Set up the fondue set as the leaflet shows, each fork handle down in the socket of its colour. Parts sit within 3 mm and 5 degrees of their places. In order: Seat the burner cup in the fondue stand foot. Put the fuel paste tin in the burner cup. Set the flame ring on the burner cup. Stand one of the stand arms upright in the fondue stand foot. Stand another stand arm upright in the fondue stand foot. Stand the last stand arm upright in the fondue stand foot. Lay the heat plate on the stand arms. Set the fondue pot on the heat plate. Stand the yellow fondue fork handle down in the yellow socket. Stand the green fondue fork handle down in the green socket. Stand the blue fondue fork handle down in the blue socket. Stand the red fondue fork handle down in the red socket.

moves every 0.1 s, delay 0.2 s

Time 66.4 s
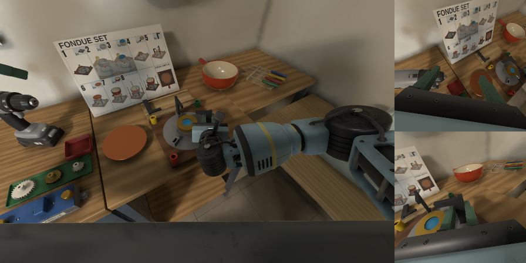C551 R512602354503524597600500497021e584564302 L388549338517574565597501474092e356549240

hold
R500502500499500500513
hold
hold
hold
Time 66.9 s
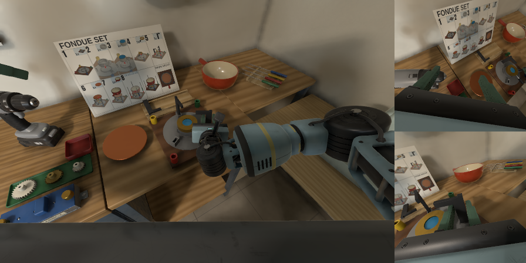C551 R512603354503525597600500497034e584564302 L388550338517574565597501474092e356549240

hold
hold
R500496489 L506510503499497500495
R500492478499500501504 L513521507498494500485
R501485475496499505500e508495499 L522529511497492499500
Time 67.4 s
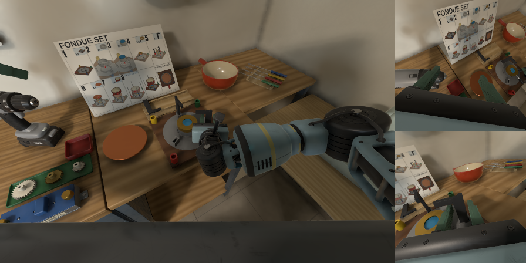C551 R512603353503525597600500497034e584564302 L388550338516574565597501475092e356549240

R504476479493500509508e515489499 L528532514496489499491
R510470488490501512500e522486497 L532531517496488499500
R518469497489503513506e528484494 L534528518497489499490
R526469505489505513500e532484491 L536527518496489500500
R531469510489507513507e534484488 L536526518496489500491
